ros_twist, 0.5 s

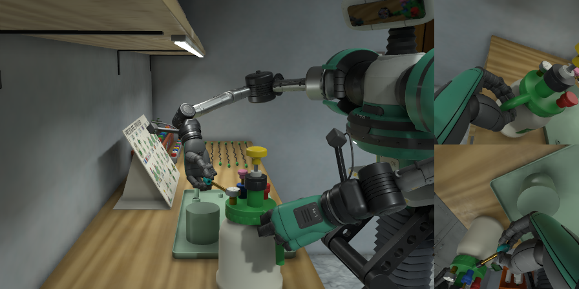R 482 -80 192, -31 94 -16, 5 -16 -99, 9, tips 15 36 124, 23 60 125, 6 59 125, -10 43 56, -22 42 51. L 389 198 179, -2 -82 -57, -98 -9 17, 12, tips 15 -33 124, 24 -60 125, 7 -59 125, -10 -42 56, -22 -42 51. Base. Camera 622 859 474, -17 -96 -20, -98 17 1

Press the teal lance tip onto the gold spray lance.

right_twist: {linear: {x: -0.014, y: 0.017, z: 0.005}, angular: {x: -0.28, y: -0.09, z: -0.02}}
right_gripper: {position: 0.000}
right_thumb: {thumb_x: 0.000, thumb_y: 0.000, thumb_z: 0.000}
right_index: {index_x: 0.000, index_y: 0.000, index_z: 0.000}
right_middle: {middle_x: 0.000, middle_y: 0.000, middle_z: 0.000}
right_ring: {ring_x: 0.000, ring_y: 0.000, ring_z: 0.000}
right_little: {little_x: 0.000, little_y: 0.000, little_z: 0.000}
left_twist: {linear: {x: 0.000, y: 0.000, z: 0.000}, angular: {x: 0.00, y: 0.00, z: 0.00}}
left_gripper: {position: 0.000}
left_thumb: {thumb_x: 0.000, thumb_y: 0.000, thumb_z: 0.000}
left_index: {index_x: 0.000, index_y: 0.000, index_z: 0.000}
left_middle: {middle_x: 0.000, middle_y: 0.000, middle_z: 0.000}
left_ring: {ring_x: 0.000, ring_y: 0.000, ring_z: 0.000}
left_little: {little_x: 0.000, little_y: 0.000, little_z: 0.000}
cmd_vel: {linear: {x: 0.000, y: 0.000}, angular: {z: 0.000}}
